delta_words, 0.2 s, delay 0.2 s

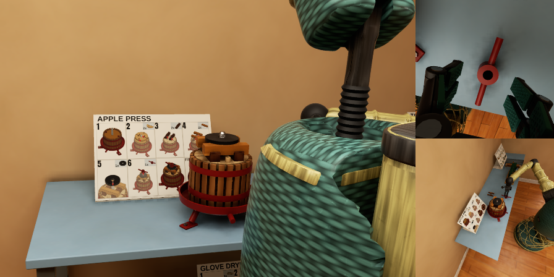R 340 489 1275, 0 100 1, 97 -1 24, 74. Camera 591, 1 26 97, 100 -5 0

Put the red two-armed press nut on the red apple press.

R right 9 down 34 tipnear 1
